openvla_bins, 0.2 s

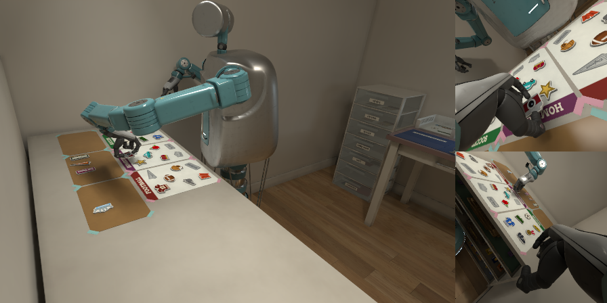R -316 -273 1519, -7 91 41, -63 28 -73, 28, tips 16 17 106, 16 77 108, 6 43 74. L -407 19 1120, -6 91 41, -64 28 -71, 21, tips 17 -22 107, 17 -71 108, 6 -45 62. Base. Camera 535, 7 -91 -41

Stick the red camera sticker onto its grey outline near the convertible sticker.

128 128 128 128 128 128 73 128 128 128 128 128 128 128 128 128 122 116 161 126 160 143 15 128 128 128 128 128 128 128 128 128 128 128 128
